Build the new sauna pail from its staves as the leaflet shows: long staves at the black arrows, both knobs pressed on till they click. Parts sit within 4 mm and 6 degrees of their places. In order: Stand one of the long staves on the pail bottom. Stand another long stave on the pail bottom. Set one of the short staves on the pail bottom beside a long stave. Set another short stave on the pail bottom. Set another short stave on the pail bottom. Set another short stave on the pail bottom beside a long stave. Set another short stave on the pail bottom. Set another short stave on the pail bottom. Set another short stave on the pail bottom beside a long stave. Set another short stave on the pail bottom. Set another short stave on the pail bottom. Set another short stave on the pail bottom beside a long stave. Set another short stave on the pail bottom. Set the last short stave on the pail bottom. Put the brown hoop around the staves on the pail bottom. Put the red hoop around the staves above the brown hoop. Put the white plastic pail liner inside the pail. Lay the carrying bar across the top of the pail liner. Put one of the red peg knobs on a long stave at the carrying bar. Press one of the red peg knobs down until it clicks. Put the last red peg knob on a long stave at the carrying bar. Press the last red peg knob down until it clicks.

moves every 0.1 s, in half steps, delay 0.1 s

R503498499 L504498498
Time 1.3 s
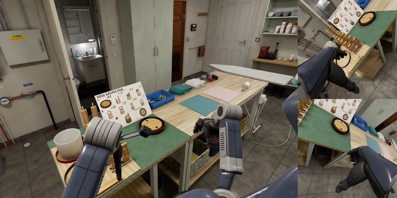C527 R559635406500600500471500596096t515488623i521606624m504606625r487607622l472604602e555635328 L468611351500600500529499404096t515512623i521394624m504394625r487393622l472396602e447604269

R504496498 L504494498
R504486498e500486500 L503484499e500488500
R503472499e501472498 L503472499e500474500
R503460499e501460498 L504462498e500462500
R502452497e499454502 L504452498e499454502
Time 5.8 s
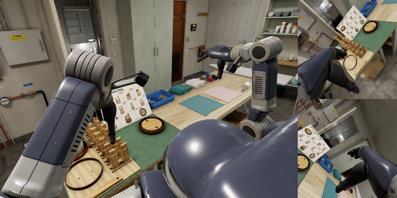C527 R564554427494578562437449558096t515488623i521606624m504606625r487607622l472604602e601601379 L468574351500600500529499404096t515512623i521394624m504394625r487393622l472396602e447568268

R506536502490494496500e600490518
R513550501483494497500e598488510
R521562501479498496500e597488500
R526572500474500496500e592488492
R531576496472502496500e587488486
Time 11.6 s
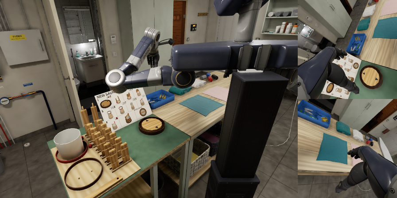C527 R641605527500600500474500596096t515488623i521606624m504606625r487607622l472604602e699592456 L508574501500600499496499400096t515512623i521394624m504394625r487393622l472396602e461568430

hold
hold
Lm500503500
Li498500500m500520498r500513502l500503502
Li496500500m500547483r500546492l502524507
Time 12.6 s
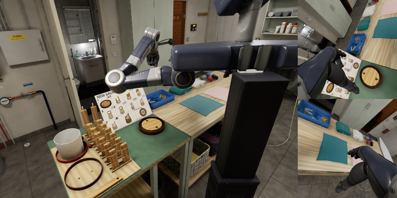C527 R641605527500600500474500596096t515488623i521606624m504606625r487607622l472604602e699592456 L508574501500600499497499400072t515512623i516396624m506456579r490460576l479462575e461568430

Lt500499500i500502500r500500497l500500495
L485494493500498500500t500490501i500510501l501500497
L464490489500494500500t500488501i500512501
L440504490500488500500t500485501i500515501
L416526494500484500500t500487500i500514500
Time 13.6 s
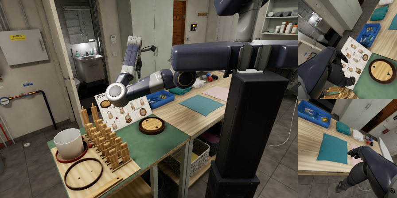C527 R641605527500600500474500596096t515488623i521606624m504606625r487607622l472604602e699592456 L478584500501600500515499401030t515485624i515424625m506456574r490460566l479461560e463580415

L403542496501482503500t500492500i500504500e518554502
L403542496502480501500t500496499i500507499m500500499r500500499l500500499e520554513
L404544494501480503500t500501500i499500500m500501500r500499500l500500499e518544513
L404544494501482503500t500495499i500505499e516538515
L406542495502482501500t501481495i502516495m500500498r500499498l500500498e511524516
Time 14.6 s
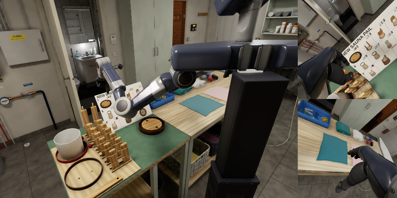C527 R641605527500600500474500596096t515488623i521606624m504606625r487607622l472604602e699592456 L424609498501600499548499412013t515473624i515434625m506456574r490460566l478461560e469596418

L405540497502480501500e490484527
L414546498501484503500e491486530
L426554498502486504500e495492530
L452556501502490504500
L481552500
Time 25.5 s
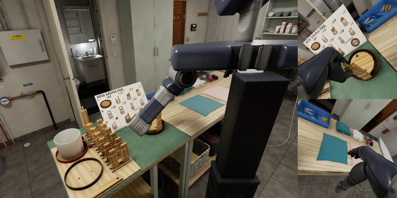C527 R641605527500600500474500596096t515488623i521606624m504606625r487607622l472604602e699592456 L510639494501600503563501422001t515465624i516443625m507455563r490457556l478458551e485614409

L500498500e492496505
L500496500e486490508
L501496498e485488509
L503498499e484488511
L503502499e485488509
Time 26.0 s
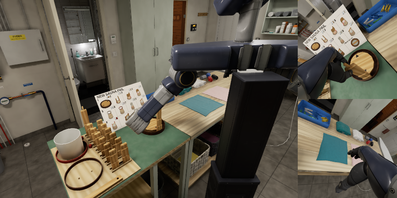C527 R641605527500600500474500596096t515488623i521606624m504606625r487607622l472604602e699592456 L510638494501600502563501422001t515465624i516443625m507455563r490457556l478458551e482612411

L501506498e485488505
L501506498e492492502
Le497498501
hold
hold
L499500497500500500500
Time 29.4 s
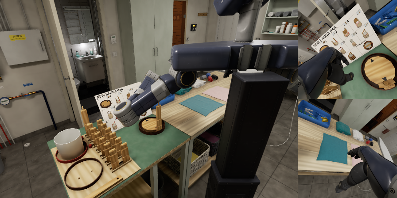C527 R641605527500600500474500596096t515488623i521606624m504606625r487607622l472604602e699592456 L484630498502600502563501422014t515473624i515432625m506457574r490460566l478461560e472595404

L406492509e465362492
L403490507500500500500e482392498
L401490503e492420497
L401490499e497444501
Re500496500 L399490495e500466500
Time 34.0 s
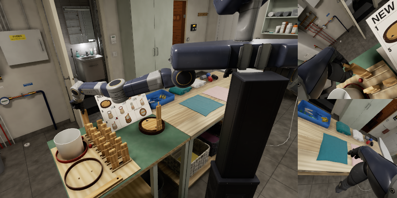C527 R641605527500600500474500596096t515488623i521606624m504606625r487607622l472604602e699592455 L383639487500600500564500423002t515467624i516443626m506457574r490460566l478461559e462577424

Li501508498m500500497r500500497l501499497
Lm500500497r500500497
Lt500492498m500500497l500500498
Lm500500497r500500497l500500498
hold
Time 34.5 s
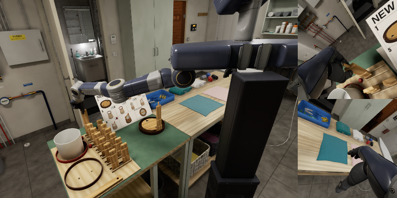C527 R641605527500600500474500596096t515488623i521606624m504606625r487607622l472604602e699592455 L383639487500600500564500423001t515466624i516444626m506456569r490460561l479460555e462577424

Lt501491498m500500497r500499497l500499498
L503496499
Lm500500497r500499498l500499498
hold
L504498498
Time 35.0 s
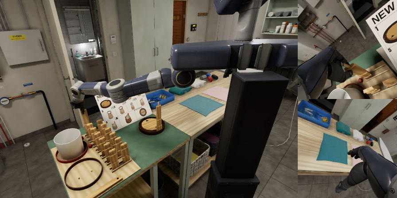C527 R641605527500600500474500596096t515488623i521606624m504606625r487607622l472604602e699592455 L383639487500600500564500423001t515466624i516444626m506456565r490459557l478459552e462577424

Lm500499498r500499499
L502494497
L503472495
L503446495r499499499e491468485
L503420495
L504400498501500498500
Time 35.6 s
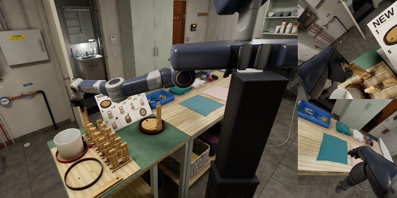C527 R641605527500600500474500596096t515488623i521606624m504606625r487607622l472604602e699592456 L383634487500600500564500423001t515466624i516444626m506455563r490458556l478459551e461573422

L504390498
L504390498
L502390497e497442508
L504394500500502500500e498440515
L516402505498512499500e503448518
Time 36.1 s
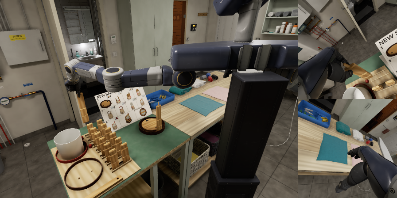C527 R641605527500600500474500596096t515488623i521606624m504606625r487607622l472604602e699592456 L383605487500600500564500423001t515466624i516444626m506455563r490457556l478458551e460559420

L527416510498520499500
L535452515498528499500
L542490520497534498500
L544512521497538498500
L544518521497538498500
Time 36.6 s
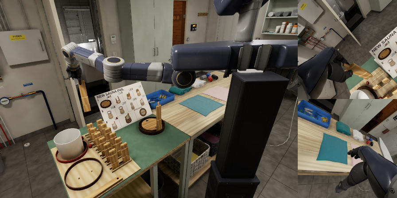C527 R641605527500600500474500596096t515488623i521606624m504606625r487607622l472604602e699592456 L390588491501600498546498411001t515466624i516444626m506455563r490457556l478458551e461551423

L545518519497536498500
L547516520498536499500
L547516520498536499500
L547516520497536498500e502506520
L547516520496536500500e499500521
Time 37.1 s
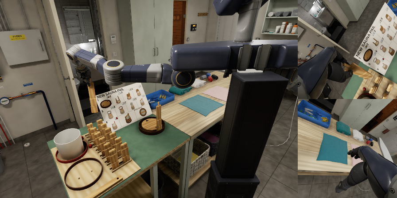C527 R641605527500600500474500596096t515488623i521606624m504606625r487607622l472604602e699592456 L401593496501600495516495401001t515466624i516444626m506455563r490457556l478458551e460555426

L545516522497536501500
L545516522497536501500
L546520517496536500500
L547516520497538501500
L547516520497536501500
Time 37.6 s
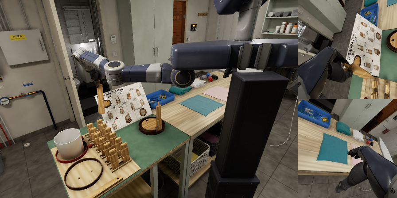C527 R641605527500600500474500596096t515488623i521606624m504606625r487607622l472604602e699592455 L414599503498600491477491403001t515466624i516444626m506455563r490457556l478458551e460557431

L547516520497536501500
L547516520497536501500
L547516520496536502500
L546516517496536502500
Re501500503 L548516514497536501500e504502524
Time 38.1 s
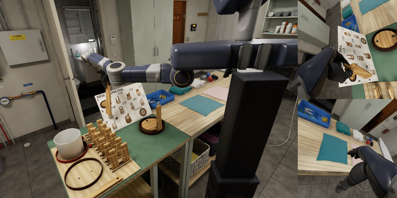C527 R641605527500600500474500596096t515488623i521606624m504606625r487607622l472604602e699592455 L426604509493599490445488418001t515466624i516444626m506455563r490457556l478458551e461560437

L546516513497536501500e505500522
L547516511498536503500
L548516509498536503500
L551516506499536502500
L551518506499536502500
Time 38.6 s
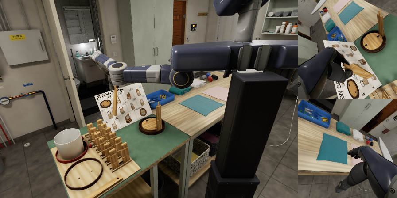C527 R641605527500600500474500596096t515488623i521606624m504606625r487607622l472604602e699592456 L437609513488599490422484439001t515466624i516444626m506455563r490457556l478458551e462562442

L550516503498536503500
L551516502498536503500
L551516502499536502500e505504508
L550518499499536502500e504504509
L550518499500536504500e502504511
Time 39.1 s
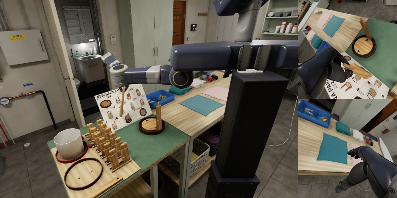C527 R641605527500600500474500596096t515488623i521606624m504606625r487607622l472604602e699592456 L451615515482598494406481470001t515466624i516444626m506455563r490457556l478458551e463565444

L550516499500536504500
L550516499501536503500
L550518499501536503500
L550516499501536503500
L550516499501536503500t502491497
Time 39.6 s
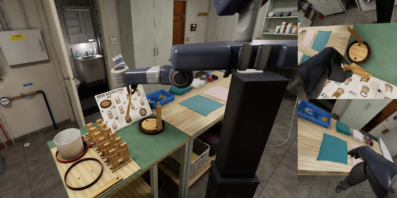C527 R641605527500600500474500596096t515488623i521606624m504606625r487607622l472604602e699592456 L465621516478597502403478508001t515466624i516444626m506455563r490457556l478458551e463567446

L550518499501536503500e505502518
L550518499501538503500
L550516499501536503500
L549516498501536503500
L548516499502536504500
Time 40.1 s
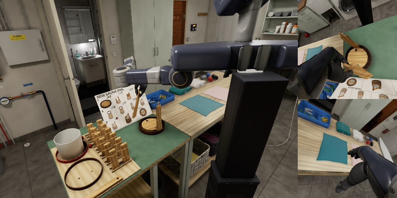C527 R641605527500600500474500596096t515488623i521606624m504606625r487607622l472604602e699592456 L479626517477597511413475541001t516466624i516444626m506455563r490457556l478458551e465569450

L549518498502536504500
L549518498503536502500e509502523
L546518498503534502500
L536516499502528501500
L527516498502520501500
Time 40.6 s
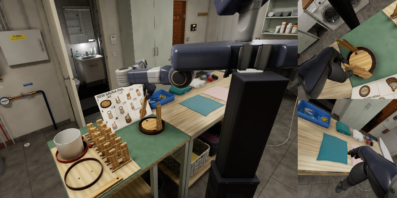C527 R641605527500600500474500596096t515488623i521606624m504606625r487607622l472604602e699592456 L492631517480596521433471568001t516466624i516444626m506455563r490457556l478458551e467570455

L515510498502510501500
hold
hold
L499498497500500500500
hold
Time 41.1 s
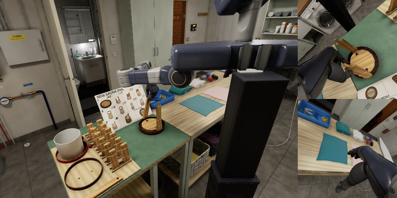C527 R641605527500600500474500596096t515488623i521606624m504606625r487607622l472604602e699592456 L496634517481595523440470574001t516466624i516444626m506455563r490457556l478458551e468572457

L501502498500500504500
L501506498500500507500
L501506498500500504500
L501506498
L501504498
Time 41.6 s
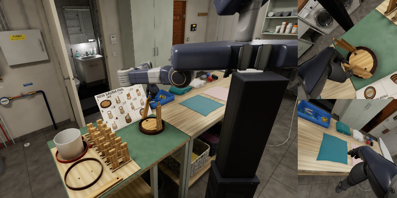C527 R641605527500600500474500596096t515488623i521606624m504606625r487607622l472604602e699592456 L496635518478595523441469574001t516466624i516444626m506455563r490457556l478458551e468572458

L502504497
L506504490
L511504483
L513504482
L511504486
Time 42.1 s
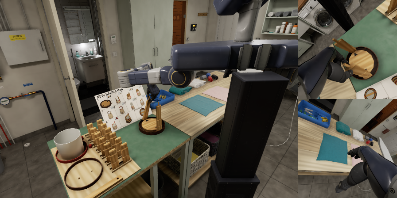C527 R641605527500600500474500596096t515488623i521606624m504606625r487607622l472604602e699592456 L497637516478595522441469574001t516466624i516444626m506455563r490457556l478458551e468573457

L499502497495500497500
L486498515490500494500t500492498
L473494535484500488500e524494551
L461492546478500482500e537490568
L462494545480500483500
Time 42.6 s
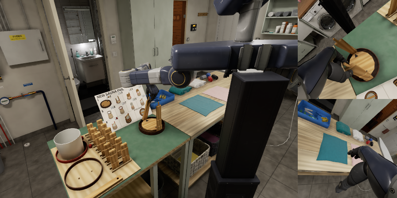C527 R641605526500600500474500596096t515488623i521606624m504606625r487607622l472604602e699592456 L495637518484597515439478576001t516466624i516444626m506455563r490457556l478458551e471573461

L469496537482500487500
L472498530485500490500
L482498517492500495500
hold
hold
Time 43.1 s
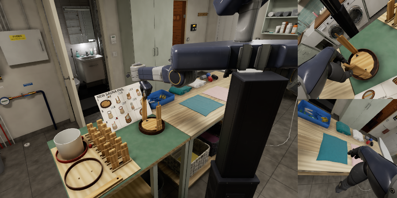C527 R641605527500600500474500596096t515488623i521606624m504606625r487607622l472604602e699592456 L487637528496600500438498578001t516466624i516444626m506455563r490457556l478458551e483573478

L500498496
hold
hold
L501498498500500500500
hold
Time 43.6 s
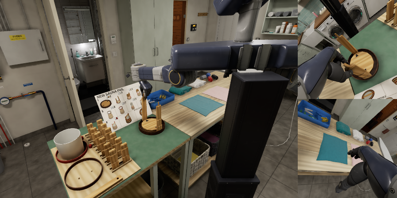C527 R641605527500600500474500596096t515488623i521606624m504606625r487607622l472604602e699592456 L487637528496600500438498578001t515466624i516444626m506455563r490457556l478458551e484573478

hold
L500498496
hold
hold
L500502496
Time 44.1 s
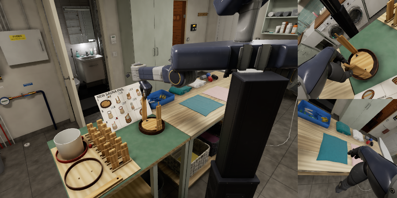C527 R641605527500600500474500596096t515488623i521606624m504606625r487607622l472604602e699592456 L487637528496600500438498578001t515466624i516444626m506455563r490457556l478458551e484573478

L500504496
L500506496
L500508496
hold
hold
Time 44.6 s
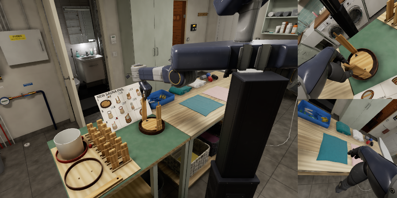C527 R641605527500600500474500596096t515488623i521606624m504606625r487607622l472604602e699592456 L487639528496600500438498578001t515466624i516444626m506455563r490457556l478458551e484573478

L502500497t500494498i501506498
Lt500498499i500502499
Lt500501500i500499500
Lt500502500i500498500
Lt500503500i499497500
Lt500504500i499496500
